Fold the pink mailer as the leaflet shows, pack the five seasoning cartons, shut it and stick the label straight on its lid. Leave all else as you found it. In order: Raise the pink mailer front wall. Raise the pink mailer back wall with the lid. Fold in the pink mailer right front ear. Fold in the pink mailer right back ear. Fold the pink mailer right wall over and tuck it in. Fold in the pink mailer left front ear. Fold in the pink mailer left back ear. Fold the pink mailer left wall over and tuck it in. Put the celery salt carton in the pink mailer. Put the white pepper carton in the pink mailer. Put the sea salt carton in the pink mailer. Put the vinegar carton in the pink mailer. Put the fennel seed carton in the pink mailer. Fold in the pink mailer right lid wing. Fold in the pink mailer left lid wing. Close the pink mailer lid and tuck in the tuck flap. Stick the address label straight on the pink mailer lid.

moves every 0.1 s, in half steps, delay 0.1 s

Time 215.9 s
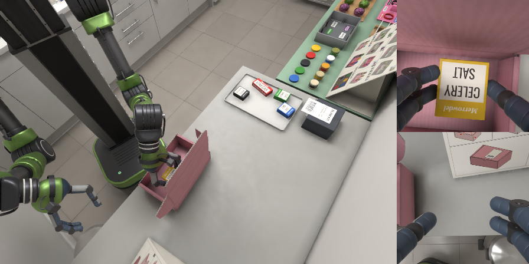C561 R403662277545585471443502418056t500463645i512536646m488536646e333674331 L458685310533592479446500416045t500531645i512469646m488469647e415683399

L498568500
L500572500
L498570500500500500500
L498558502
L498546502
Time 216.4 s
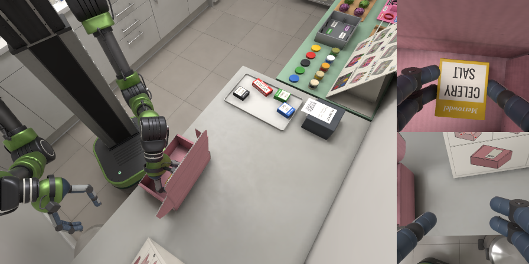C561 R403662277545585471443502418056t500463645i512536646m488536646e333674331 L458700309533592479446500416045t500531645i512469646m488469647e412686404

L500536502
L500530502
L500528502
L498526502
L498518502
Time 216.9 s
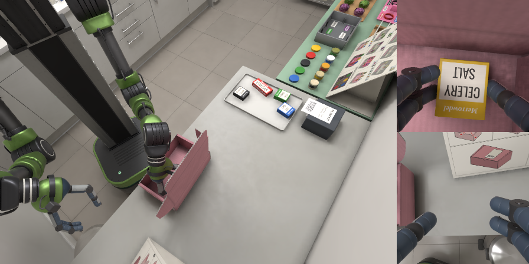C561 R403662277545585471443502418056t500463645i512536646m488536646e333674331 L458708309533592479446500416045t500531645i512469646m488469647e411688407

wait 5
L500500502
hold
hold
Lt500494499i500506499m500506499
Lt500499500i500500501m500500501
Lt500501500i500498500m500498500
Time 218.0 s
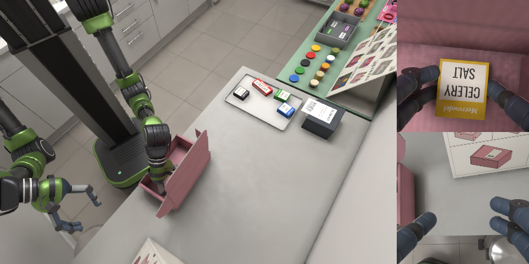C561 R403662277545585471443502418056t500463645i512536646m488536646e333674331 L458709309533592479446500416045t500531645i512469646m488469647e411688407

Lt500502500i500497500m500497500
Lt500503500i500496500m500496500
Lt500508500i500493500m500491500
Lm500490500
Lm500490500
Lm500493500
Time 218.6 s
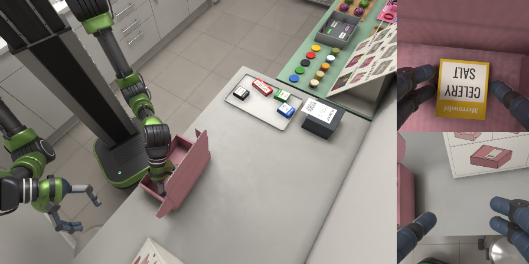C561 R403662277545585471443502418056t500463645i512536646m488536646e333674331 L458709309533592479446500416060t500539645i512462647m488463646e411688407

Lm500495500
L498482504t500501500
L494452506t500502500
L490410510t500501500m500501500
L486376518m500503500
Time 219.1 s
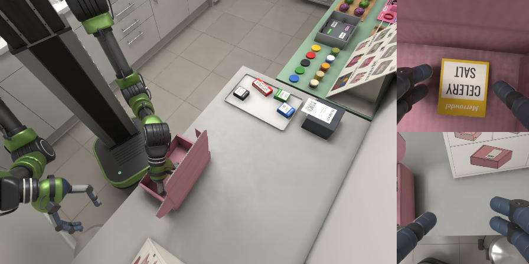C561 R403662277545585471443502418056t500463645i512536646m488536646e333674331 L458707310533592479446500416066t500541645i512460647m488456646e411688407

L496374544m500504500
L512400586
L532440622
L546474646
L552494654
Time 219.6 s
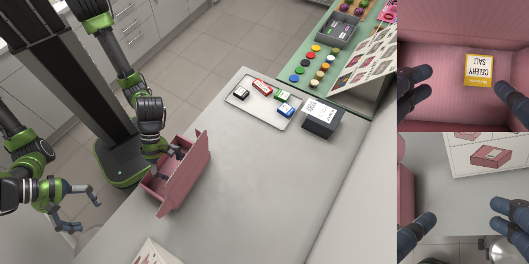C561 R403662277545585471443502418056t500463645i512536646m488536646e333674331 L459685325533592478446500416064t500542645i512460647m488460646e414688410

L553502658
L554504656502488502500
L558506654502470506500
L570508646500450508500
L586508636500436510500
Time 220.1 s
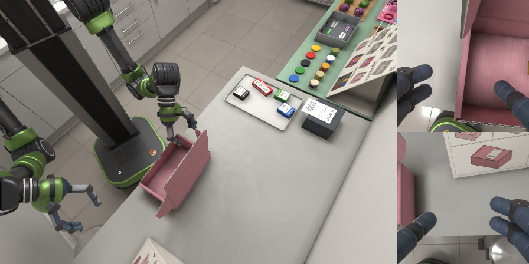C561 R403662277545585471443502418056t500463645i512536646m488536646e333674331 L470685354533592480451499413064t500542645i512460647m488460646e414693423

L602508626500426510500
L612508618500422512500
L616508616500420512500
L618508614500420510500
L620508614500420510500
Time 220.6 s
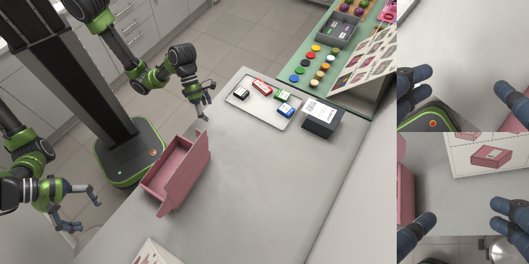C561 R403662277545585471443502418056t500463645i512536646m488536646e333674331 L491687381531595496500496400064t500542645i512460647m488460646e417693430

L620508614500420510500
L620508614500420510500
L620508612500422510500
L610508604500432508500
L592506586500448504500
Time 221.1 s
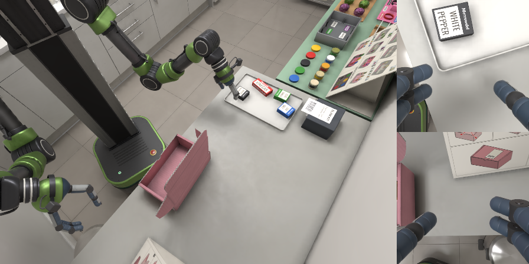C561 R403662277545585471443502418056t500463645i512536646m488536646e333674331 L516689405520597511555498417064t500542645i512460647m488460646e430689432

L562504562502468502500
L532500534502484500500
hold
hold
hold
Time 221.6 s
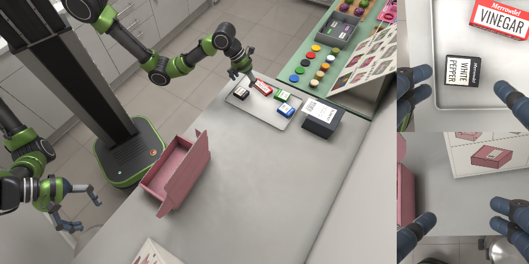C561 R403662277545585471443502418056t500463645i512536646m488536646e333674331 L529690417514598515573500432064t500542645i512460647m488460646e438684434

L498498502
L498500502t500504500i500495500m500496500
L498512502m500495500
L498528502t500504500
L498546500
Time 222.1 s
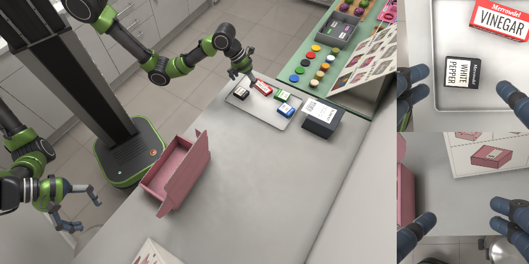C561 R403662277545585471443502418056t500463645i512536646m488536646e333674331 L529692417514598515574500432072t500545645i512456647m488456646e437685435

L498560500
L498568500i500499500
L498568500
L498558500
L498544502
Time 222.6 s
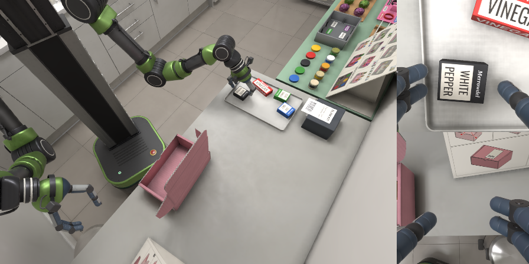C561 R403662277545585471443502418056t500463645i512536646m488536646e333674331 L529704417514598515574500432074t500546645i512455647m488455646e433688435

L498526502
hold
hold
hold
Lt500495500i500504500m500504501
Li500505500m500505501
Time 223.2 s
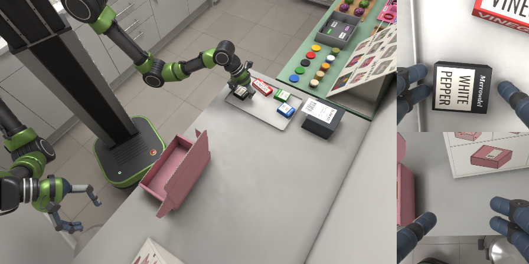C561 R403662277545585471443502418056t500463645i512536646m488536646e333674331 L529709417514598516574500432072t500546645i512455647m488458646e431689436

L496500502t500495501m500505501
Lt500495500i500505500m500505500
Lt500495500i500505500m500505500
Lt500495500i500505500m500505500
Lt500495500i500505500m500505500
